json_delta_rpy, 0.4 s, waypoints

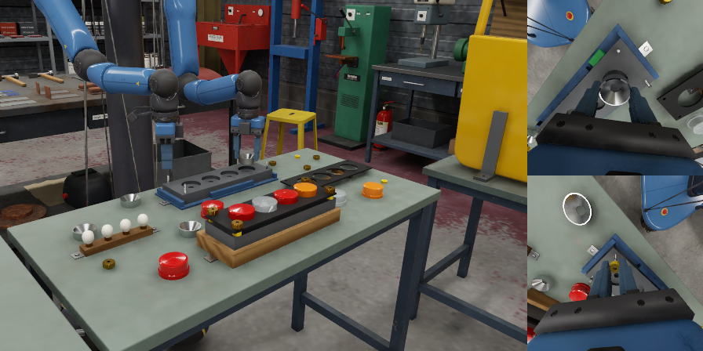R 468 180 98, 0 0 -100, -100 0 0, 18. L 354 415 81, 0 0 -100, 34 94 -1, 52. Base. Camera 1698 269 525, -93 14 -35, 14 99 3

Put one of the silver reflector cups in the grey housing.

{"right": {"position": {"x": 0.3, "y": 0.1, "z": -22.1}, "grip": 0.10}, "left": {"position": {"x": 0.8, "y": -0.5, "z": -22.3}, "grip": 0.49}}
